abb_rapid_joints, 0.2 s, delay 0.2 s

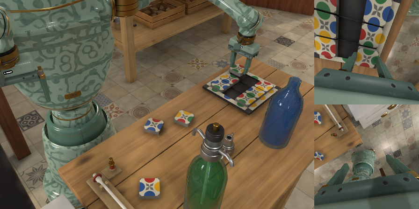R joints 126 42 -92 127 -104 110 -131, 385 -145 1007, 0 0 -100, 0 -100 0, 110. L joints 100 109 -104 91 117 -87 -67, 278 657 808, 0 -1 -100, -96 -28 1, 55. Torso joints 228. Base. Camera 1016 -83 1465, -68 33 -65, 45 89 -1
T_ROB_R: MoveAbsJ [126.3,42.1,-92.4,127.2,-103.6,109.8,-130.7], vmax, fine, tool0;
T_ROB_R: g_MoveTo 110.0;
T_ROB_L: MoveAbsJ [99.9,108.8,-104.4,91.0,116.7,-86.9,-66.7], vmax, fine, tool0;
T_ROB_L: g_MoveTo 55.3;
Set_torso [227.5];
Set_base [0.0,0.0,0.0];

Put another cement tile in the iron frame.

T_ROB_L: MoveAbsJ [99.9,108.7,-104.6,91.0,116.1,-86.2,-67.2], vmax, fine, tool0;
T_ROB_L: g_MoveTo 45.3;
Set_base [0.0,0.1,0.0];
